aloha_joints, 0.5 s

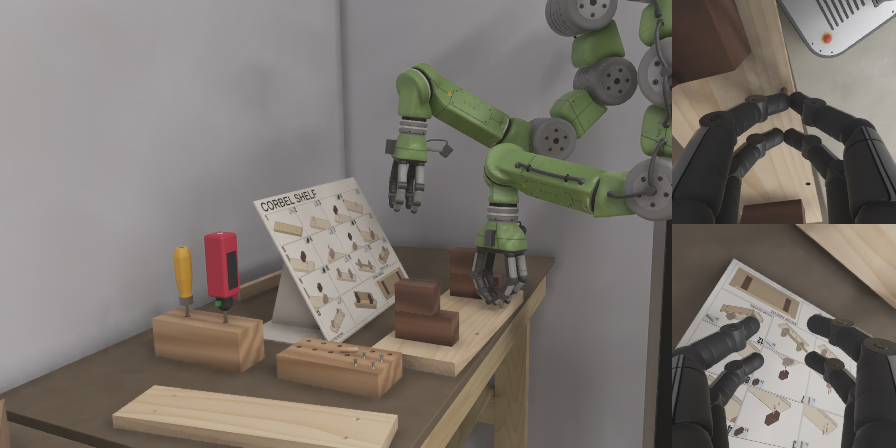R joints -10 -21 55 86 120 147 31, 458 -133 220, 14 2 -99, -17 99 0, 39, tips 18 -28 147, 18 27 147, -18 27 147, -18 -27 147. L joints -48 -17 11 106 131 125 144, 280 9 53, 6 7 -100, -77 64 0, 0, tips 18 10 147, 18 -3 144, -18 -7 146, -18 7 146. Torso joints 834. Base. Camera 481 1224 420, 9 -98 -17, -100 -9 -4
[-0.843, -0.295, 0.188, 1.845, 2.283, 2.175, 2.514, 0.00, 0.018, 0.010, 0.147, 0.018, -0.003, 0.144, -0.018, -0.007, 0.146, -0.018, 0.007, 0.146, -0.175, -0.362, 0.966, 1.500, 2.098, 2.569, 0.533, 0.31, 0.018, -0.028, 0.147, 0.018, 0.027, 0.147, -0.018, 0.027, 0.147, -0.018, -0.027, 0.147, 0.834, 0.000, 0.000, 0.000]

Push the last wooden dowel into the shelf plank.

[-0.730, -0.336, 0.355, 1.899, 2.110, 2.459, 2.147, 0.48, 0.018, 0.038, 0.147, 0.018, -0.038, 0.146, -0.018, -0.037, 0.147, -0.018, 0.038, 0.146, -0.174, -0.361, 0.966, 1.498, 2.098, 2.569, 0.533, 0.31, 0.018, -0.027, 0.146, 0.018, 0.027, 0.147, -0.018, 0.027, 0.147, -0.018, -0.028, 0.147, 0.835, 0.000, 0.000, 0.000]
